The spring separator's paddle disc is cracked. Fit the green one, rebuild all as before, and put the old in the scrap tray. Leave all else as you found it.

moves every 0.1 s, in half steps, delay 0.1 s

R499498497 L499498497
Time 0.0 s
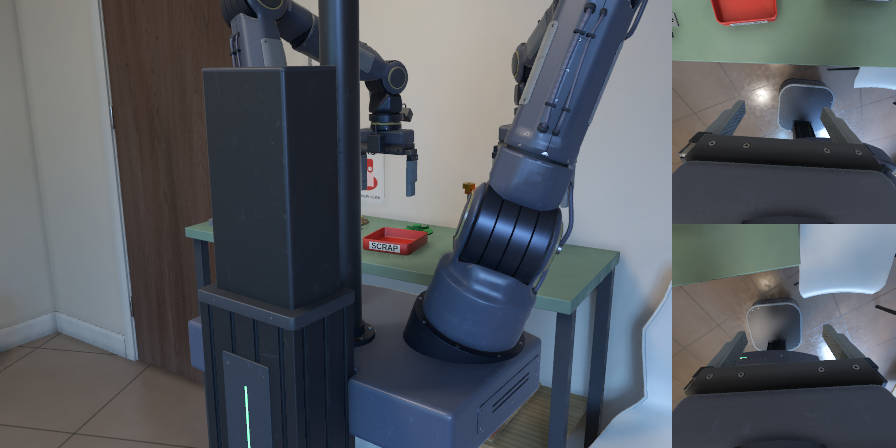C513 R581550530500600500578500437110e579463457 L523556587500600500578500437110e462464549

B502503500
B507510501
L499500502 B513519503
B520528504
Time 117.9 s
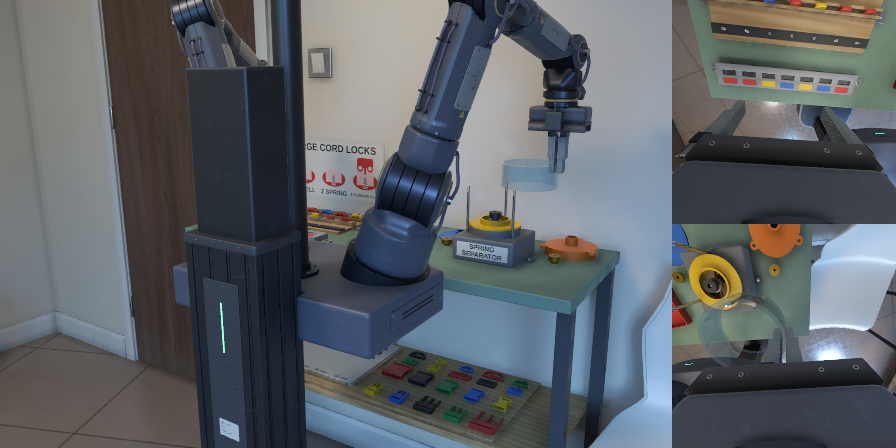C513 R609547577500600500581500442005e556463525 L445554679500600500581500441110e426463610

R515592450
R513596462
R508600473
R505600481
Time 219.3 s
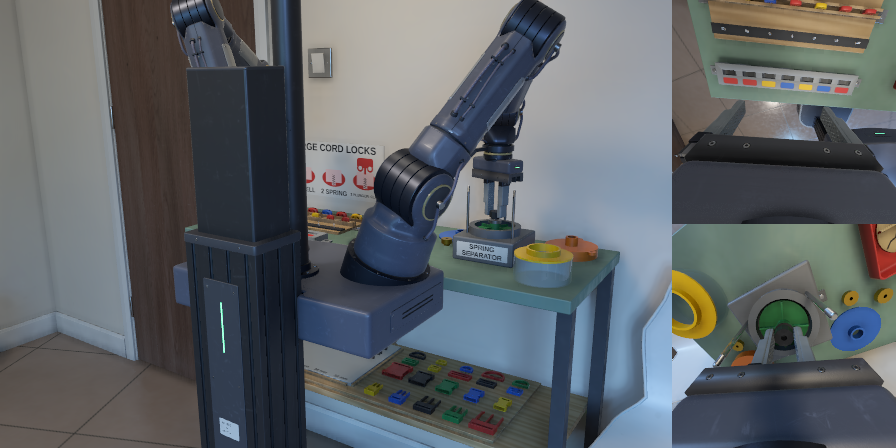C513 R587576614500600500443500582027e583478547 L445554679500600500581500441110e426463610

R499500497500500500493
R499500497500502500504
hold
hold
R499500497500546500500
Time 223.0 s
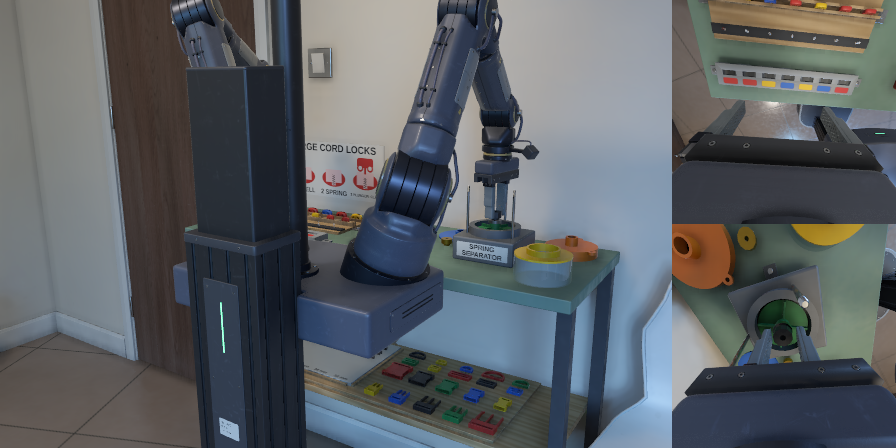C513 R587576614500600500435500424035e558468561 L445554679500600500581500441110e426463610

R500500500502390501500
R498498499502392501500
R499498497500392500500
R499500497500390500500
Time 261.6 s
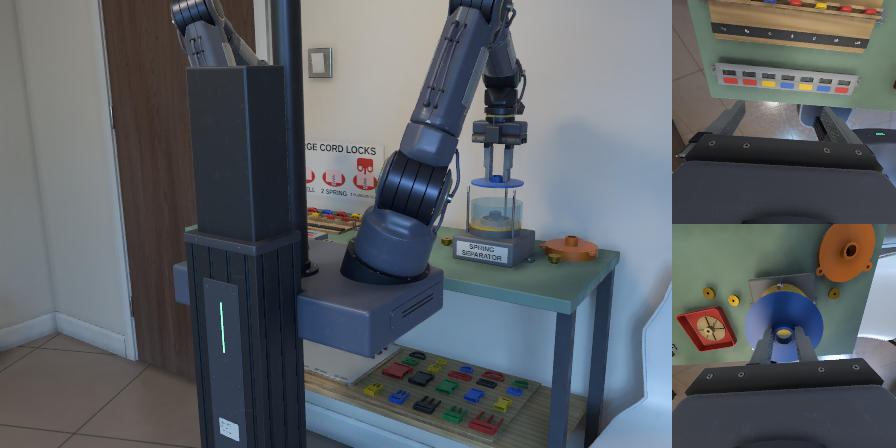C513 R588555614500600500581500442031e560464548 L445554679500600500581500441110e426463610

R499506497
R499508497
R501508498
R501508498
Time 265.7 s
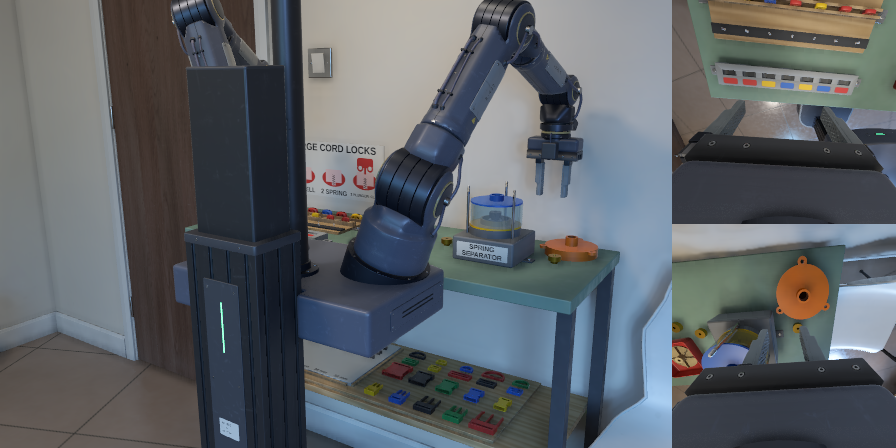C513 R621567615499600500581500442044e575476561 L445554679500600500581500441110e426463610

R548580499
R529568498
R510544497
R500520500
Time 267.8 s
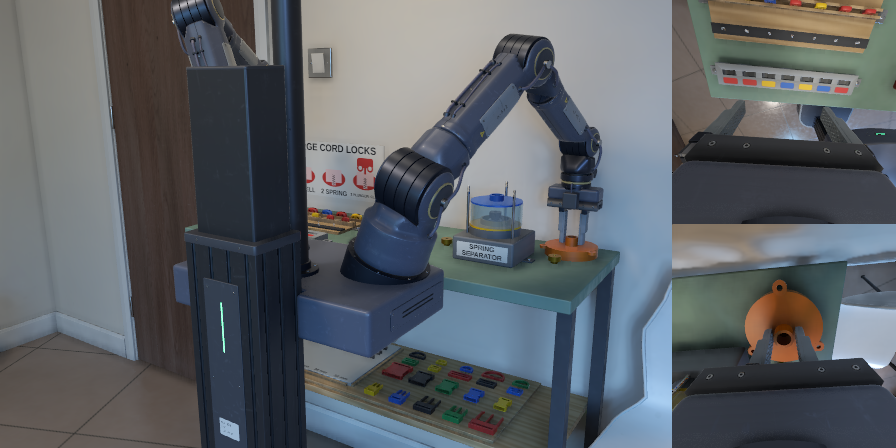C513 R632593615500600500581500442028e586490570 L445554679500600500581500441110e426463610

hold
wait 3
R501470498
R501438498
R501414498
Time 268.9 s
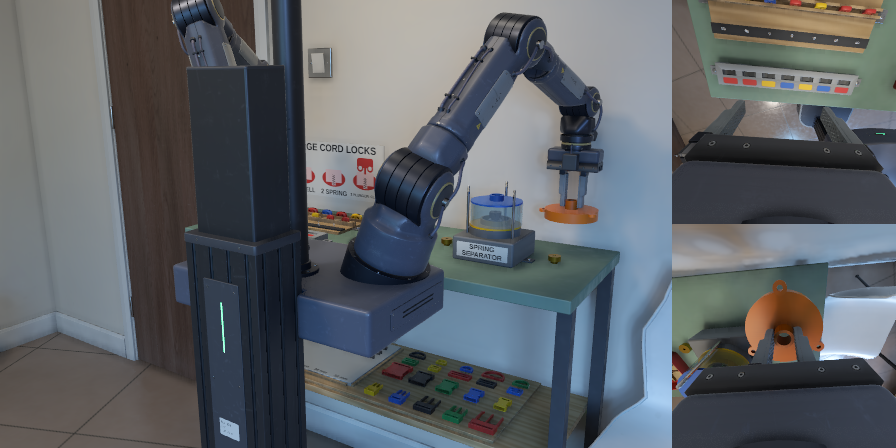C513 R630569615500600500581500442027e580481564 L446554679500600500581500441110e426463610

R430414498
R420426497
R411436498
R402448498
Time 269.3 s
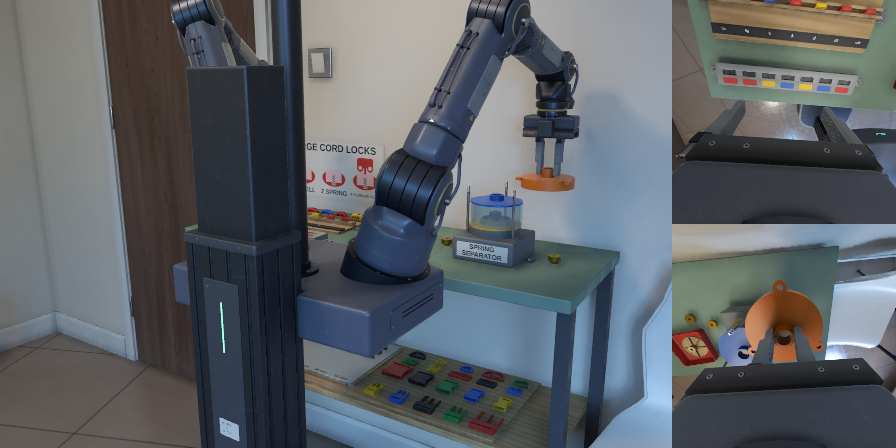C513 R611549615500600500581500442027e567469553 L445554679500600500581500441110e426463610

R402462498500502500500
R404484499
R415508499
R447524499
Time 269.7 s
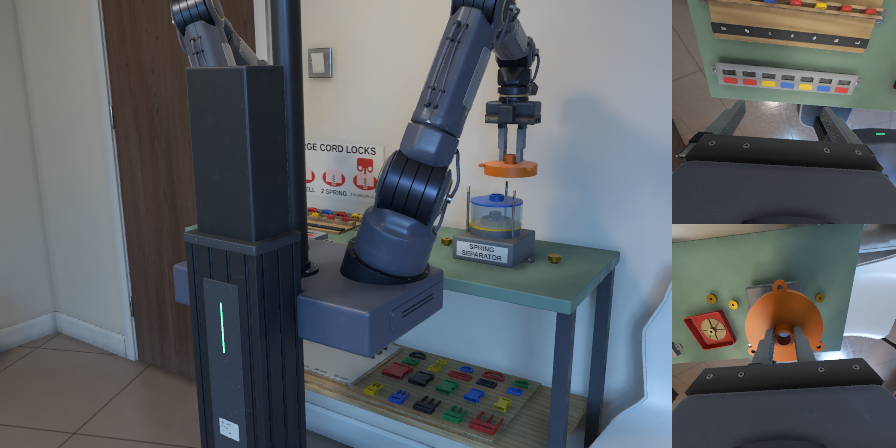C513 R592545615501600500581500441027e561465547 L445554679500600500581500441110e426463610

R479530498
R494522498
hold
hold
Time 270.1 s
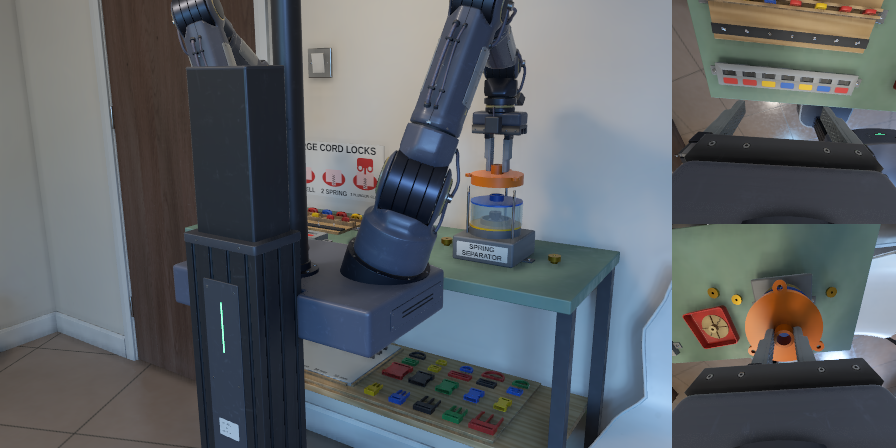C513 R587550615500600500581500441027e560464546 L446554679500600500581500441110e426463610

hold
R501500498
R501504498
R501506498
R501508498
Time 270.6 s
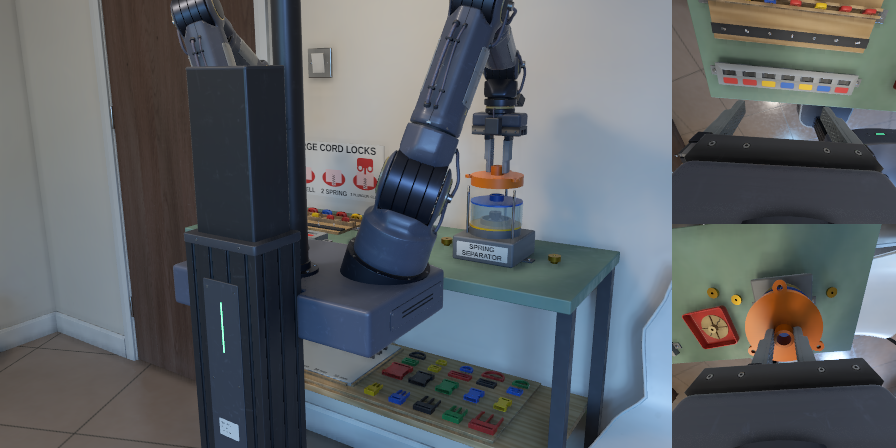C513 R588551615500600500581500441027e560464547 L445554679500600500581500441110e426463610

R499508497
R499508497
R499508497
R501508498
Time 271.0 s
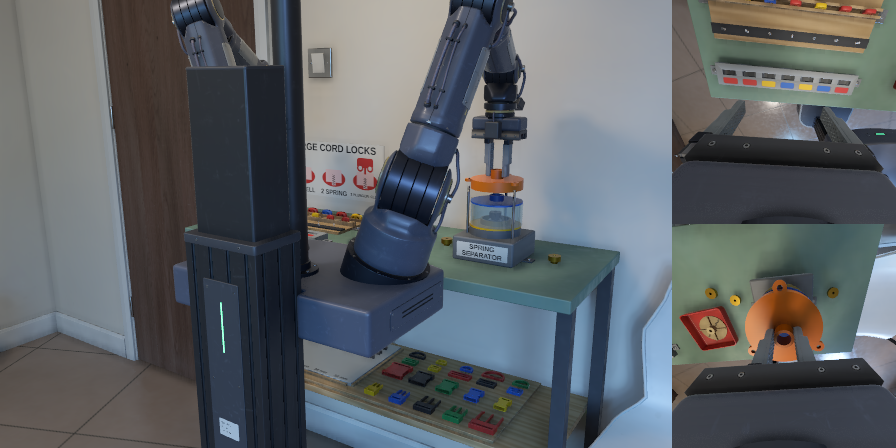C513 R588553615500600500581500441027e560464547 L445554679500600500581500441110e426463610

R501508498
R499508497e495500507
R499510497
R499510497
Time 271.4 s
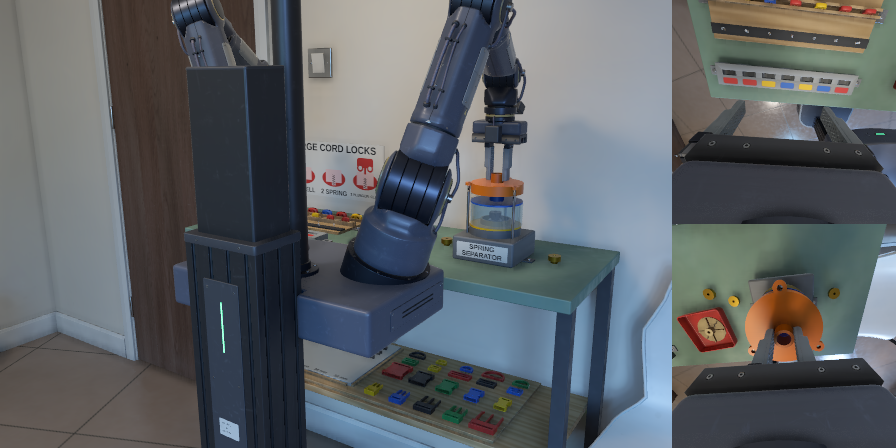C513 R588555615500600500581500441027e560465548 L445554679500600500581500441110e426463610

R499508497
R499508497
R501508498
R501508498
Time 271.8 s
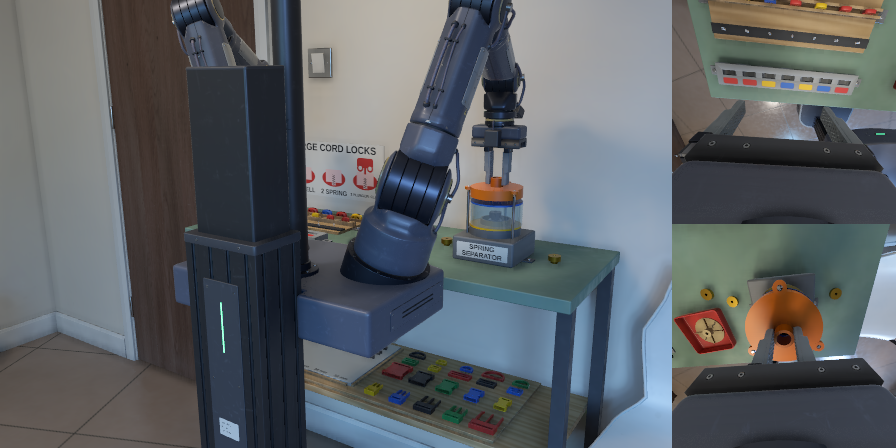C513 R588558615500600500581500441027e560465549 L445554679500600500581500441110e426463610

R499508497
R499508497
R501506498
hold
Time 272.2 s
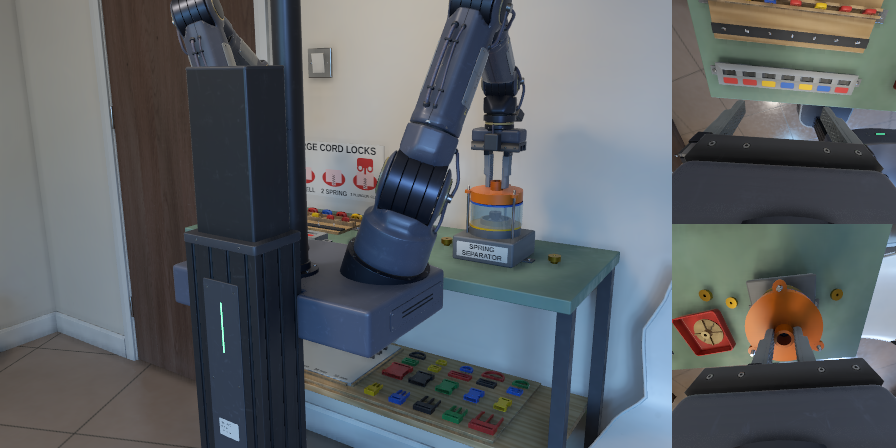C513 R588560615501600500581500441027e560465550 L445553679500600500581500441110e426463610

R501498498500500500500
hold
hold
hold
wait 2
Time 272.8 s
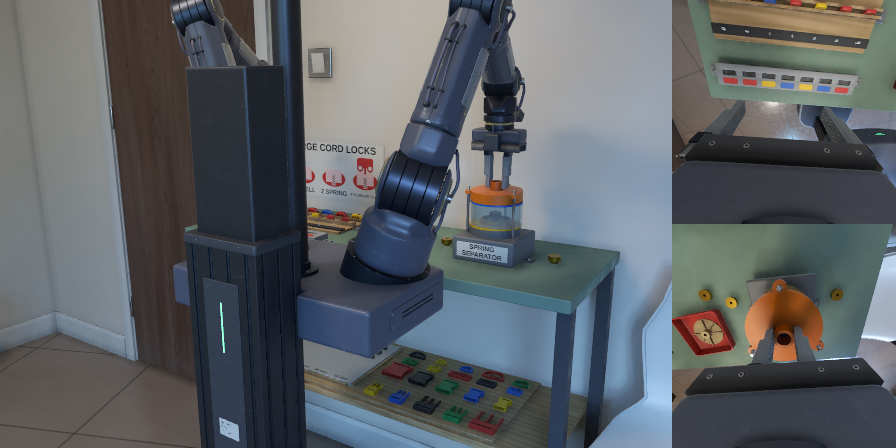C513 R588560615500600500581500441027e560465550 L445554679500600500581500441110e426463610

hold
R499498497499500502500
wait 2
R499502497
R499504497
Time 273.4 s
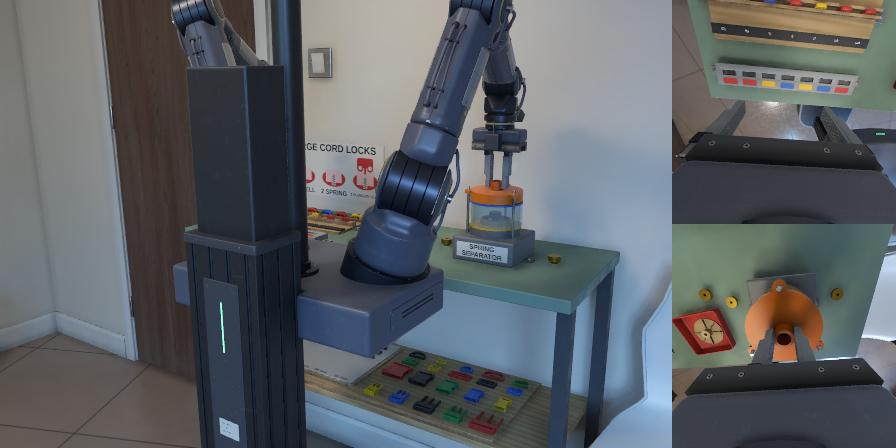C513 R588559615500600500581500441027e561465550 L445554679500600500581500441110e426463610

R499506497
hold
R499498497
R499498497500500500500
hold
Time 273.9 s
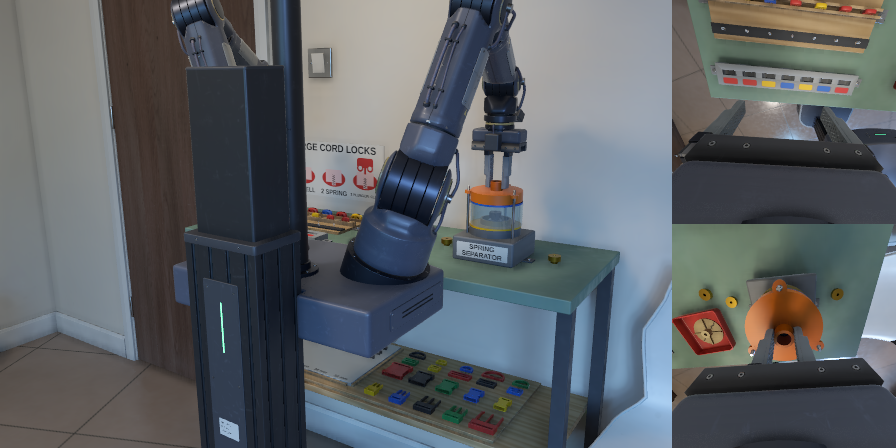C513 R588560614500600500581500441027e561465550 L445554679500600500581500441110e426463610

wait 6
R499500497
R499502497
R499504497
hold
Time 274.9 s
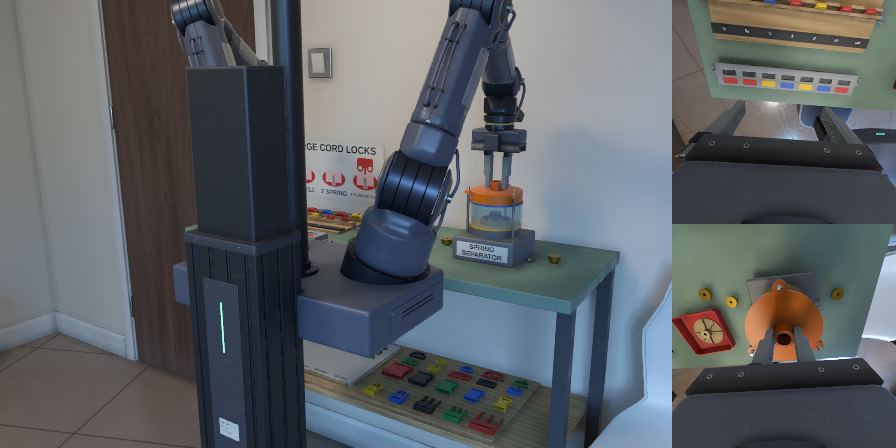C513 R587560614500600500581500441027e561465550 L445554679500600500581500441110e426463610

hold
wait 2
R501504498
hold
R501502498
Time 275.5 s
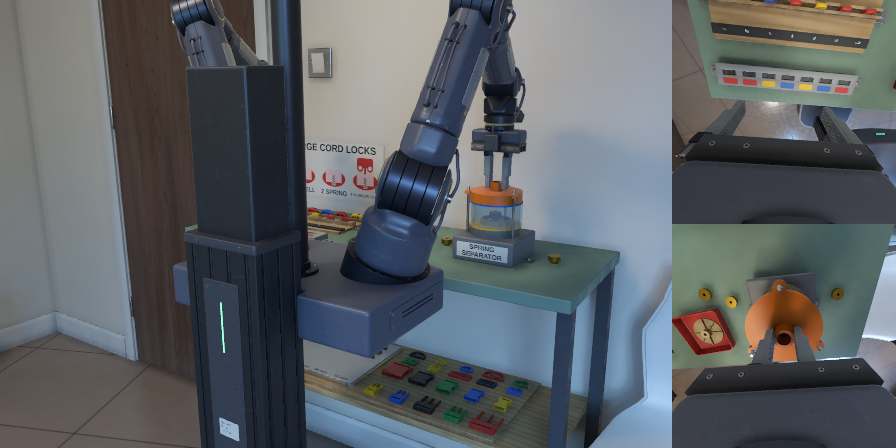C513 R587560615500600500581500441027e561465550 L445554679500600500581500441110e426463610

hold
hold
hold
R499502497500498500517
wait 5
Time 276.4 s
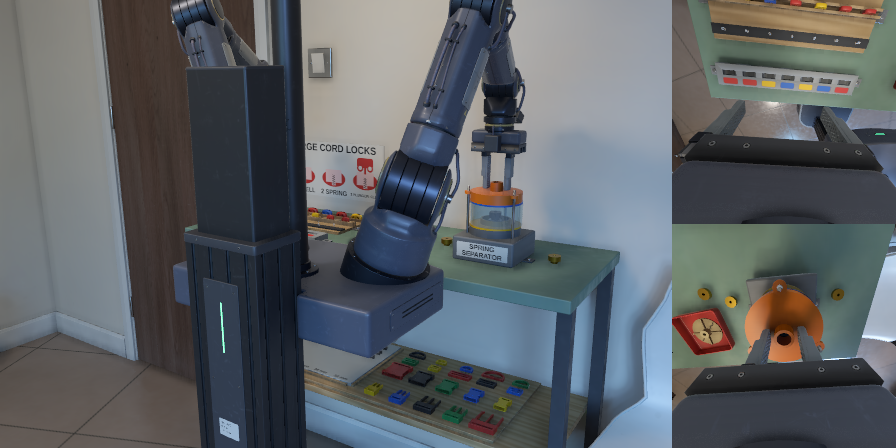C513 R587560615500600500581500442044e561465550 L445554679500600500581500441110e426463610

hold
hold
R500472500
R503448497500494500497
R514446491502462501500
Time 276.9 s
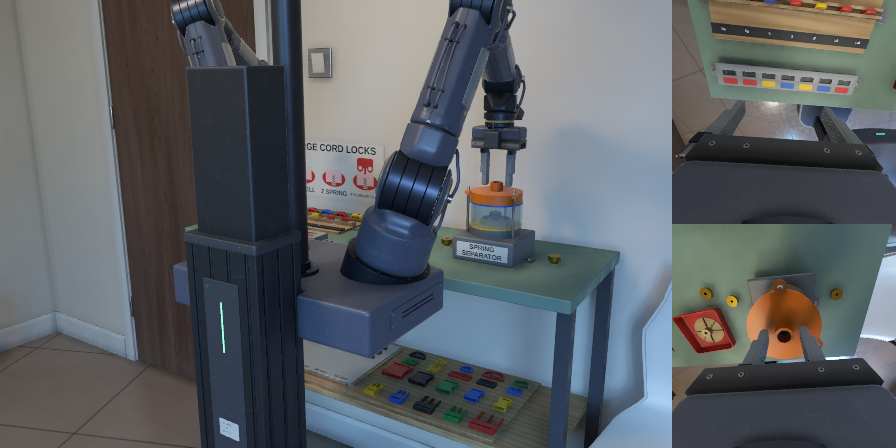C513 R587557615500600500582500442044e560465550 L445554679500600500581500441110e426463610

R531458480502426501500
R555484470500410500500
R571512461501410498500
R574536460500416500500
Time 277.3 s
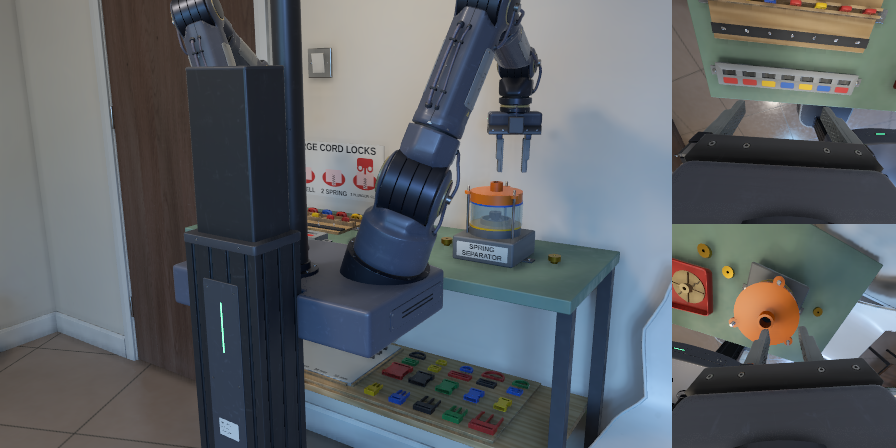C513 R596551610500600500600500492041e563465544 L445554679500600500581500441110e426463610

R569556460500424500500
R558570467501436498500
R548578471501440498500
R537584478501444498500
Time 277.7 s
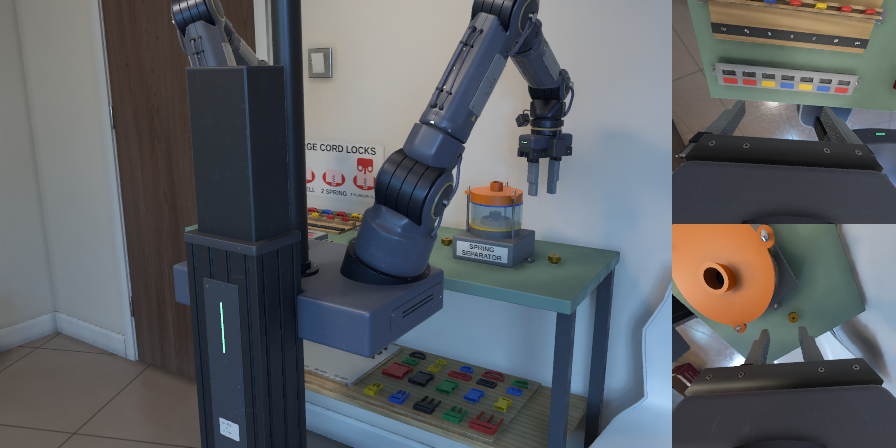C513 R611564602499600500589500546041e570468545 L445554679500600500581500441110e426463610

R531590482501450498500
R520590488500456500500
R512586492500460500500
R506566496501472498500
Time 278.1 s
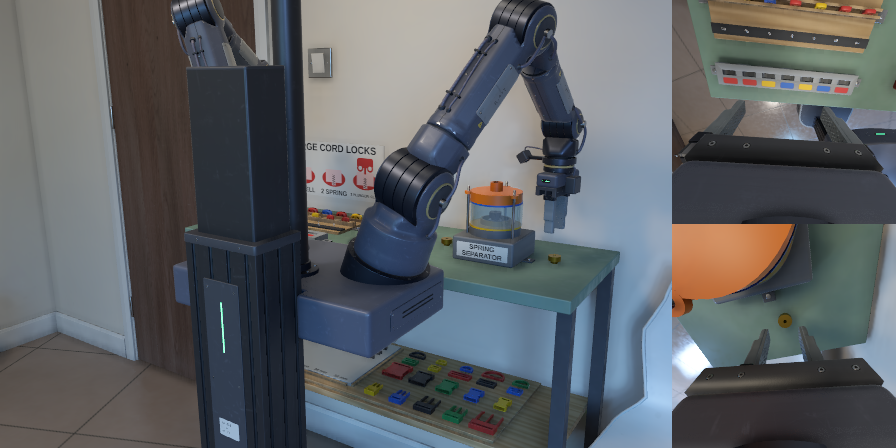C513 R617584599499600500566501575041e579475549 L445553679500600500581500441110e426463610

R501540498501486498500
R498520499
hold
hold
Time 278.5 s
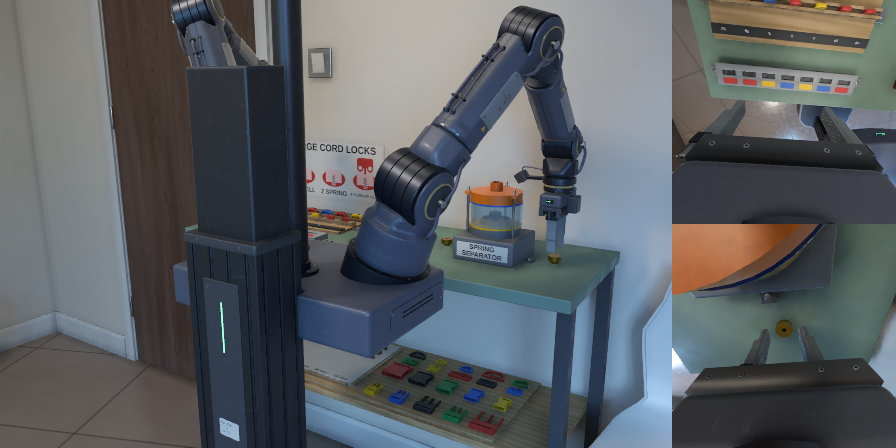C513 R617592599500600500558500581041e584480553 L445554679500600500581500441110e426463610

hold
R499498497
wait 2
R498512499
R498526499
R499530497
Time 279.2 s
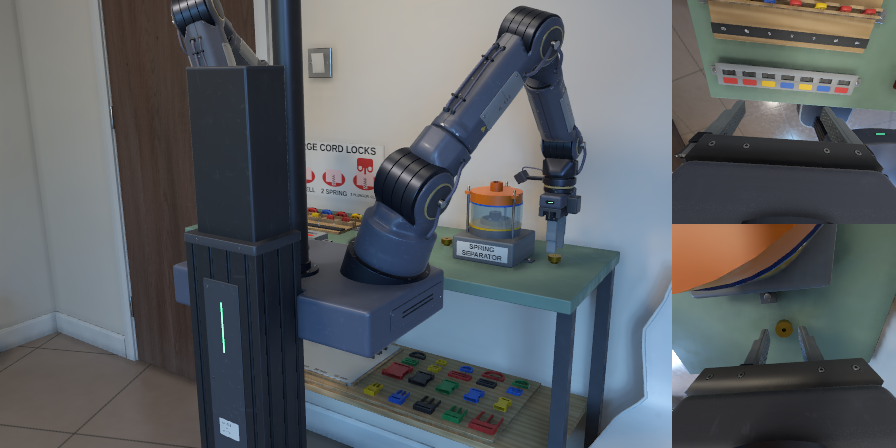C513 R617593599500600500559500581041e584480553 L445553679500600500581500441110e426463610

R501524498
R500512500
R498504499
hold
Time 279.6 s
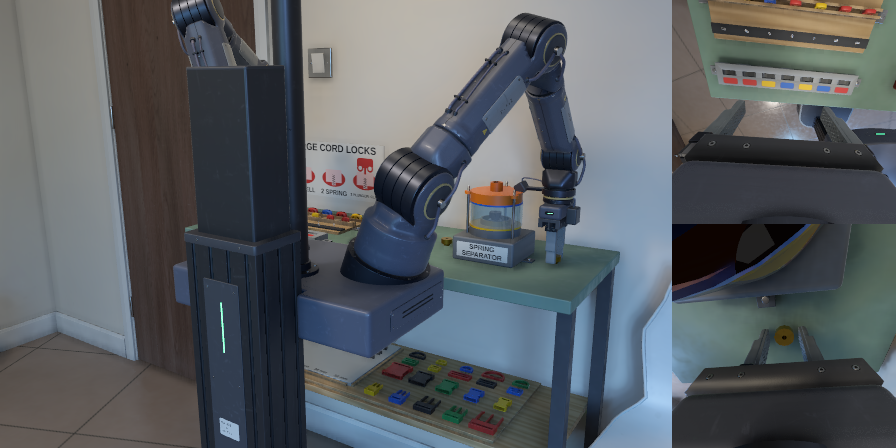C513 R617598599500600500559500581041e586483555 L446554679500600500581500441110e426463610

R499498497502500501475
R500498500
hold
hold
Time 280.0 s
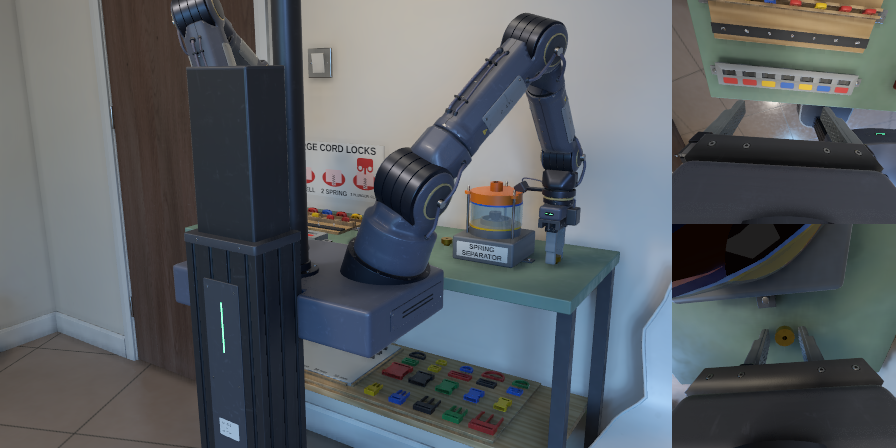C513 R617598599500600501559500581041e586483555 L445553679500600500581500441110e426463610

hold
hold
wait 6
R498472499500490500500
R496440499500480500500
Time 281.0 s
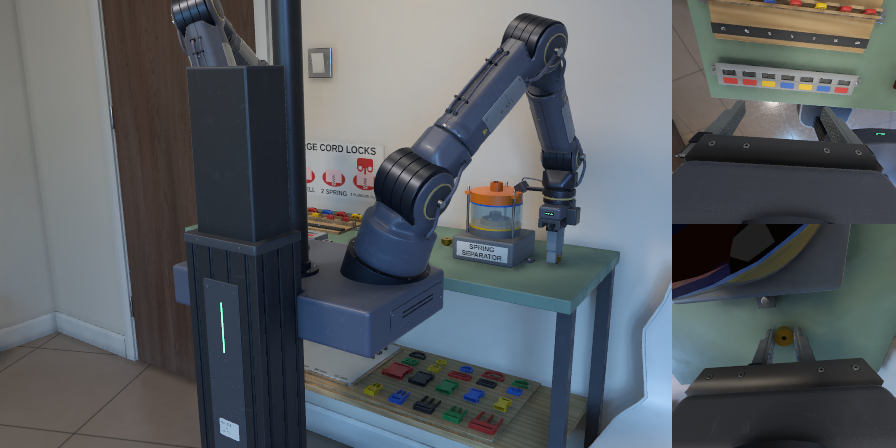C513 R617598599500600500559500581027e586483555 L445554679500600500581500441110e426463610

R492416499501468498500
R483408500500456500500
R475404499500450500500
R470404501500446500500
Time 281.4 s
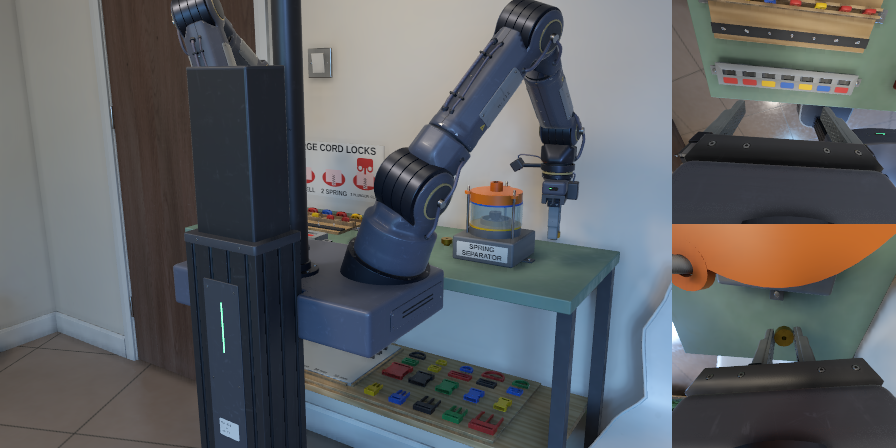C513 R615582599500600501537500593027e581476547 L445553679500600500581500441110e426463610

R461408502500442500500
R452414501500436500500
R442420501500426500500
R437430501498416499500
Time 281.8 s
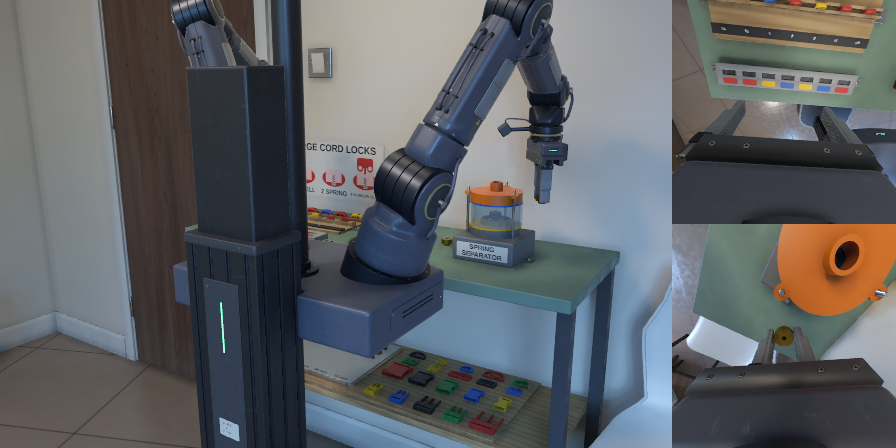C513 R607562600500600501494499600027e573469537 L445554679500600500581500441110e426463610

R442458501498410499500
R452488501499412502500
R472512500501434503500
R490522498502464501500
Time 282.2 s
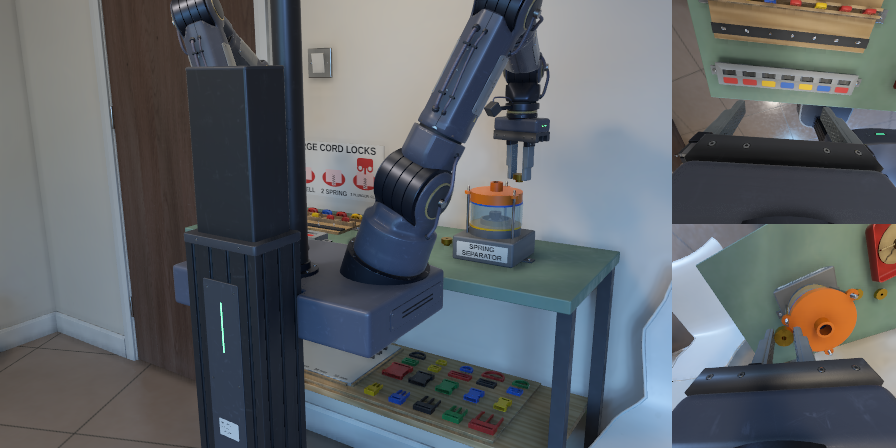C513 R595553600500600500434500575027e568466532 L445554679500600500581500441110e426463610

R496516499500484500500
hold
hold
hold
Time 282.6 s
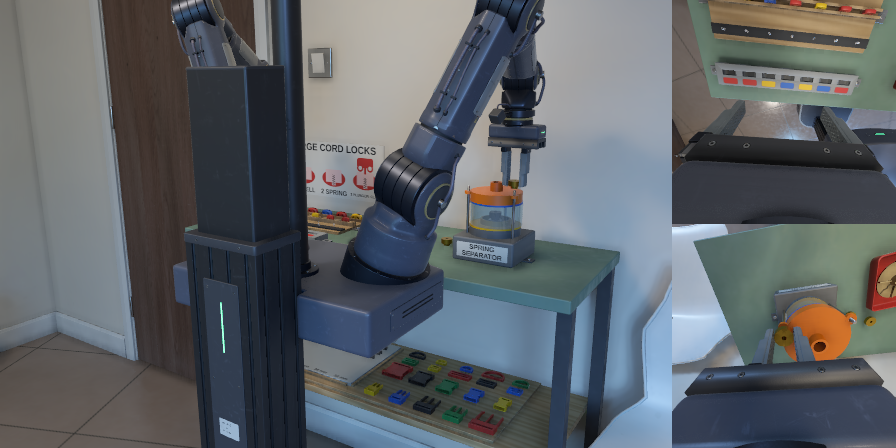C513 R593556600500600500422500563027e569467532 L445554679500600500581500441110e426463610

R501500498
R501504498
R501506498
R499508497
R499508497
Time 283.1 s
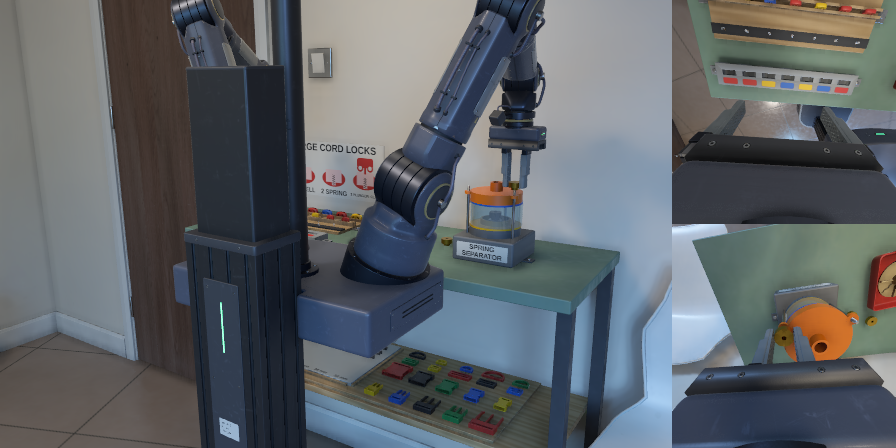C513 R594557600500600500422500563027e569467533 L445554679500600500581500441110e426463610

R499508497
R498508499
R498508499
R499498497
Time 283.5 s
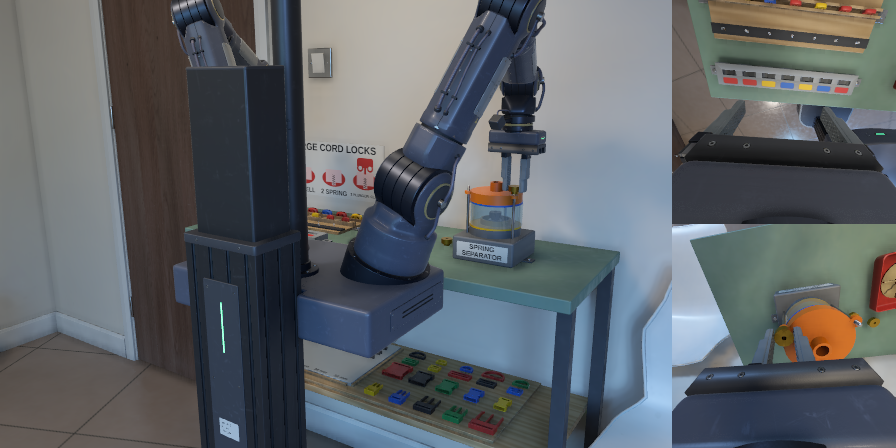C513 R594559600500600500422500563027e570467533 L445553679500600500581500441110e426463610

hold
hold
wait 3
R498498499500506500504
R498498499500546500500
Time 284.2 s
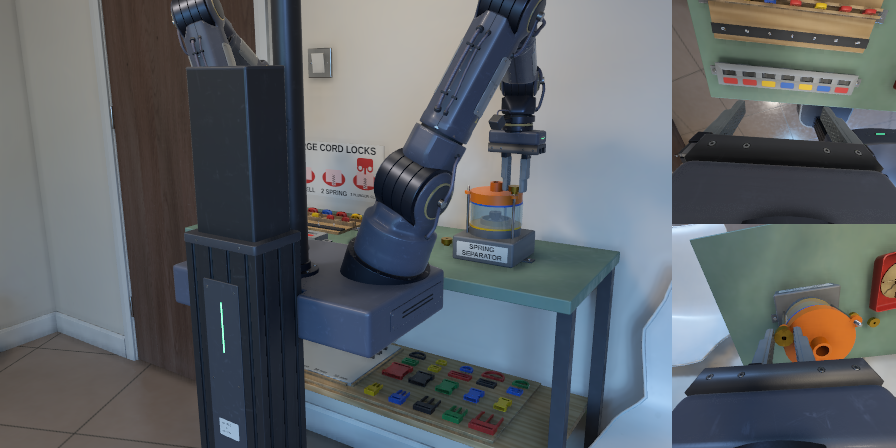C513 R594559600500600500422500563027e570467533 L445554679500600500581500441110e426463610

R498498499502588501500
R498498499500608500500
R500498500500610500500
R501498498500608500500
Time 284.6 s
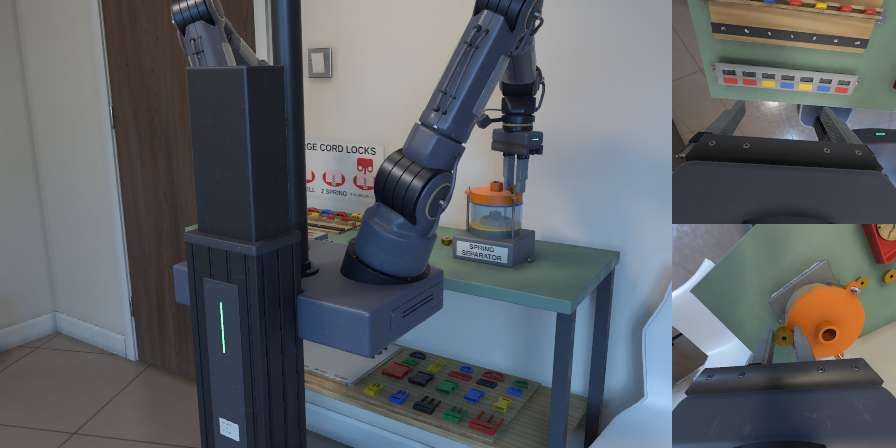C513 R593559600500600500467500594027e568467534 L445554679500600500581500441110e426463610

R501498498500610500500
R499498497500610500500
R499498497500610500500
R499498497500612500500
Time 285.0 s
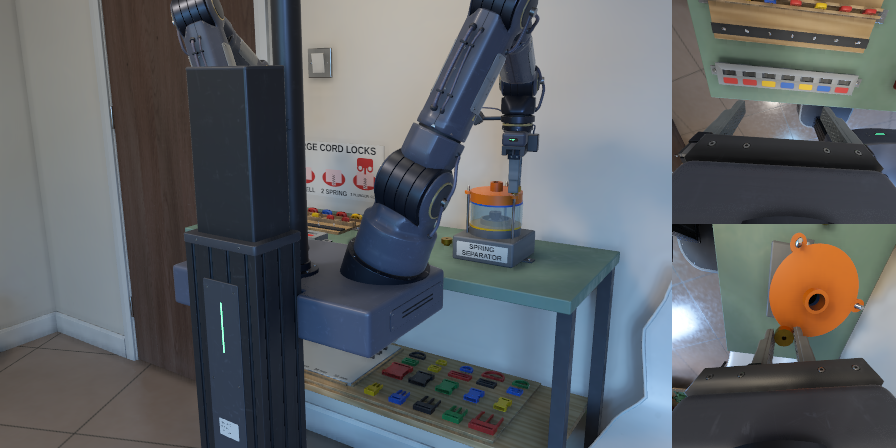C513 R593559601500600500547500588027e567466535 L445554679500600500581500441110e426463610

R499498497500612500500
R499498497500608500500
R500498496500610500500
R498498495500612500500
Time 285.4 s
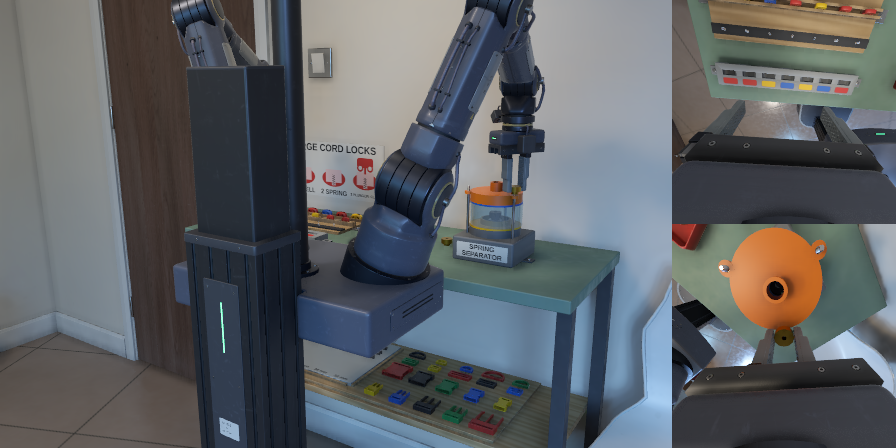C513 R594559601500600500597500524027e565465536 L445554679500600500581500441110e426463610

R497498497500612500500
R497498497499610502500
R497498497499608502500
R497498497499610502500
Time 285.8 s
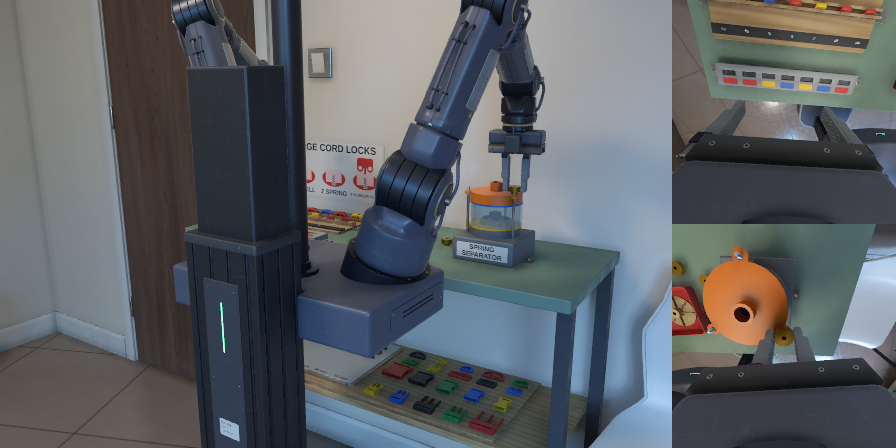C513 R594559601500600500583500444027e563464537 L446554679500600500581500441110e426463610

R497498497500612500500
R497498497500612500500
R497498497501608503500
R496498499501610503500
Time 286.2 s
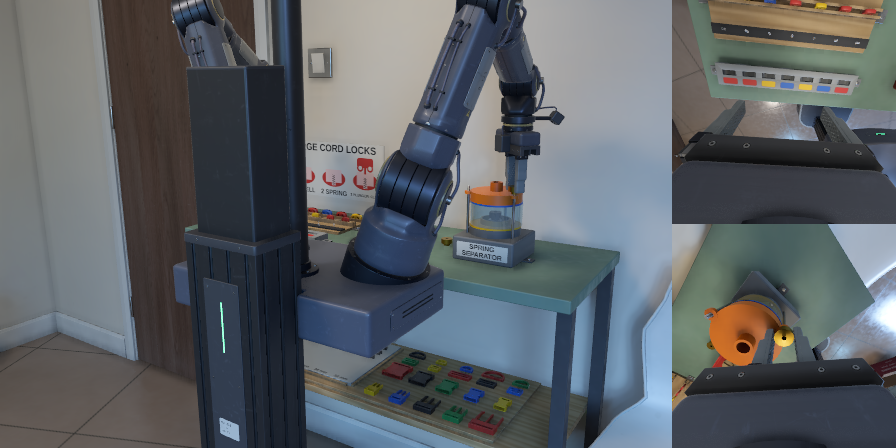C513 R594559600501600500513500401027e562464539 L446554679500600500581500441110e426463610

R496498499500610500500
R496498499500610500500
R496498499502610501500
R496498499502612501500
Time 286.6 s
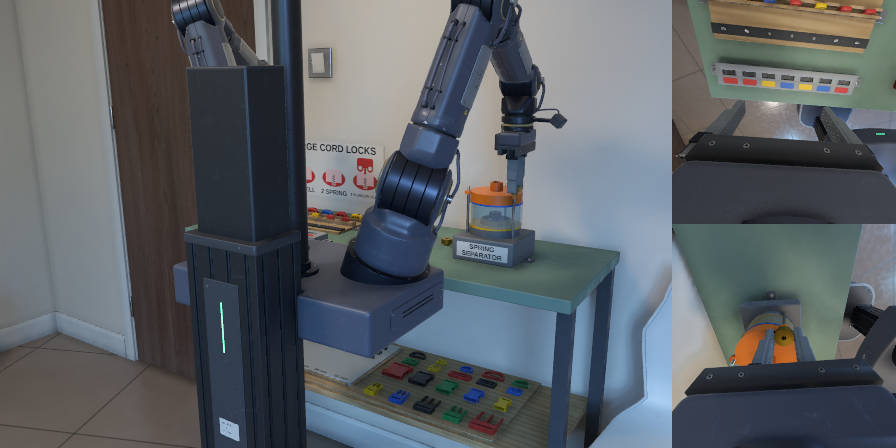C513 R594559600500600500436500423027e560463540 L446553679500600500581500441110e426463610

R496500499500610500510
R496500499499612502508
R498500499500594500500
R498498499500518500500
